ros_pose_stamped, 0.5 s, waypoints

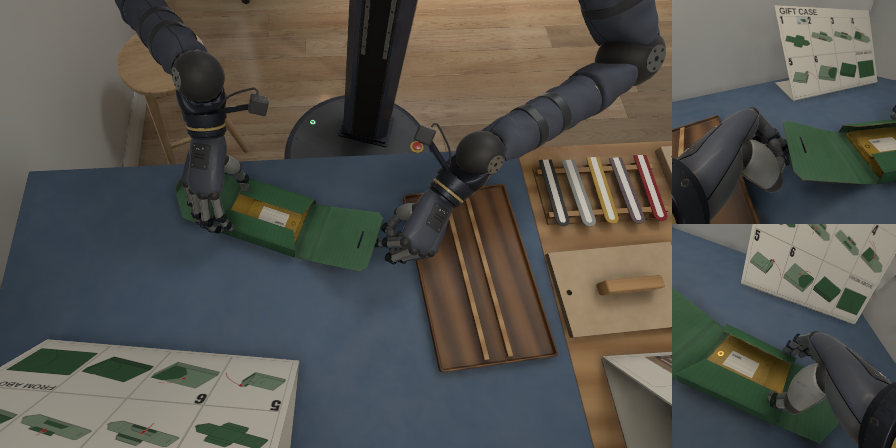R 508 -136 839, 2 26 -97, 100 -6 1, 68, tips 15 15 124, 21 95 124, 4 100 125, -12 106 121, -28 104 102. L 518 124 839, 22 -60 -77, -97 -10 -20, 0, tips 21 -44 80, 17 -47 124, 6 -43 74, -10 -40 66, -22 -39 60. Base. Camera 751 107 1501, -35 -9 -93, -26 96 1
right_pose: {position: {x: 0.5076, y: -0.1364, z: 0.8392}, orientation: {x: -0.720, y: -0.682, z: -0.097, w: 0.087}}
right_gripper: {position: 0.0681}
right_thumb: {thumb_x: 0.0154, thumb_y: 0.0147, thumb_z: 0.1242}
right_index: {index_x: 0.0213, index_y: 0.0952, index_z: 0.1240}
right_middle: {middle_x: 0.0042, middle_y: 0.1004, middle_z: 0.1247}
right_ring: {ring_x: -0.0124, ring_y: 0.1065, ring_z: 0.1214}
right_little: {little_x: -0.0279, little_y: 0.1043, little_z: 0.1022}
left_pose: {position: {x: 0.5177, y: 0.1244, z: 0.8391}, orientation: {x: 0.674, y: -0.656, z: 0.307, w: 0.147}}
left_gripper: {position: 0.0000}
left_thumb: {thumb_x: 0.0211, thumb_y: -0.0441, thumb_z: 0.0803}
left_index: {index_x: 0.0174, index_y: -0.0465, index_z: 0.1241}
left_middle: {middle_x: 0.0061, middle_y: -0.0434, middle_z: 0.0744}
left_ring: {ring_x: -0.0099, ring_y: -0.0399, ring_z: 0.0663}
left_little: {little_x: -0.0221, little_y: -0.0386, little_z: 0.0597}
base: {forward: 0.0000, left: 0.0000, turn_left: 0.000}

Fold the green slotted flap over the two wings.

right_pose: {position: {x: 0.5075, y: -0.1368, z: 0.8380}, orientation: {x: -0.720, y: -0.682, z: -0.096, w: 0.087}}
right_gripper: {position: 0.0686}
right_thumb: {thumb_x: 0.0153, thumb_y: 0.0145, thumb_z: 0.1242}
right_index: {index_x: 0.0213, index_y: 0.0949, index_z: 0.1240}
right_middle: {middle_x: 0.0041, middle_y: 0.0994, middle_z: 0.1249}
right_ring: {ring_x: -0.0123, ring_y: 0.1064, ring_z: 0.1214}
right_little: {little_x: -0.0277, little_y: 0.1038, little_z: 0.1024}
left_pose: {position: {x: 0.5116, y: 0.0709, z: 0.8891}, orientation: {x: 0.674, y: -0.655, z: 0.307, w: 0.148}}
left_thumb: {thumb_x: 0.0211, thumb_y: -0.0437, thumb_z: 0.0802}
left_index: {index_x: 0.0170, index_y: -0.0468, index_z: 0.1238}
left_middle: {middle_x: 0.0060, middle_y: -0.0434, middle_z: 0.0743}
left_ring: {ring_x: -0.0100, ring_y: -0.0394, ring_z: 0.0668}
left_little: {little_x: -0.0221, little_y: -0.0386, little_z: 0.0596}
